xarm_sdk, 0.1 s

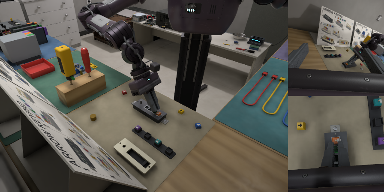R 474 -109 41, 26 46 -85, 88 -47 1, 7. L 526 300 273, 44 -90 -7, -82 -43 39, 110. Camera 1012 -10 501, -77 -20 -60, -25 97 0
right.set_servo_cartesian([474.3, -108.5, 40.6, 179.4, -31.9, 62.3])
right.set_gripper_position(52)
left.set_servo_cartesian([526.4, 300.0, 273.3, 100.2, -66.9, 16.7])
left.set_gripper_position(850)

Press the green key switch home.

right.set_servo_cartesian([472.5, -109.4, 29.4, 179.7, -31.5, 62.2])
right.set_gripper_position(64)
left.set_servo_cartesian([526.8, 300.2, 272.9, 100.3, -66.9, 16.6])
